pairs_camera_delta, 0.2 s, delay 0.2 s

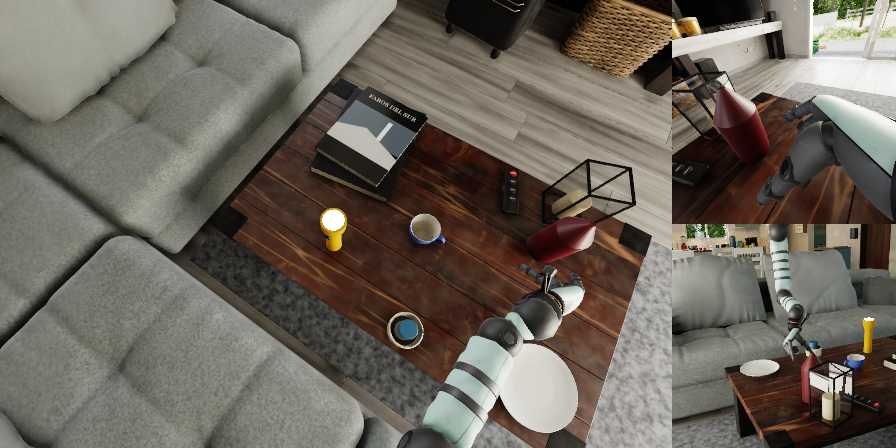R 524 124 761, 18 -35 92, 96 25 -9, 71, tips 15 -12 123, 26 105 125, 5 44 74, -11 40 66, -27 38 59. Base. Camera 1272, 0 -36 -93

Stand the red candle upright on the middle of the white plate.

position x=+47 y=-18 z=+6 rotation rx=+0.6 ry=+2.2 rz=+4.6 thumb thumb_x=+0 thumb_y=+0 thumb_z=+0 index index_x=+0 index_y=+0 index_z=+0 middle middle_x=+0 middle_y=+0 middle_z=-1 ring ring_x=+0 ring_y=+0 ring_z=+0 little little_x=+0 little_y=+0 little_z=+0 | base forward=+0 left=+0 turn_left=+0.0
